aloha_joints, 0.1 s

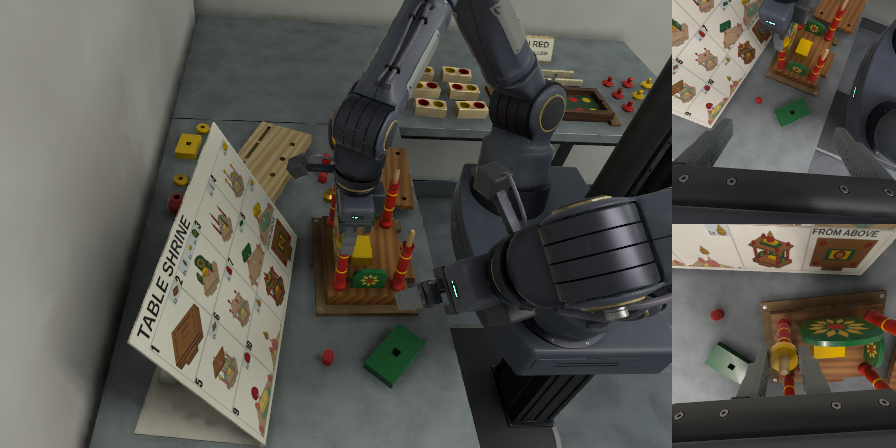R joints -27 45 17 90 -31 64 59, 419 58 965, 0 0 -100, 0 -100 0, 31. L joints -15 -12 -29 107 6 77 -88, 333 275 1125, 17 -50 -85, -95 -31 0, 110. Torso joints 515. Base. Camera 532 621 1587, -11 -69 -72, -99 6 10
[-0.269, -0.211, -0.508, 1.863, 0.110, 1.341, -1.539, 1.00, -0.468, 0.786, 0.302, 1.577, -0.535, 1.110, 1.027, 0.28, 0.515, 0.000, 0.000, 0.000]

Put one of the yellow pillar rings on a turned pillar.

[-0.270, -0.210, -0.508, 1.863, 0.110, 1.342, -1.538, 1.00, -0.467, 0.788, 0.302, 1.577, -0.536, 1.110, 1.027, 0.42, 0.515, 0.000, 0.000, 0.000]
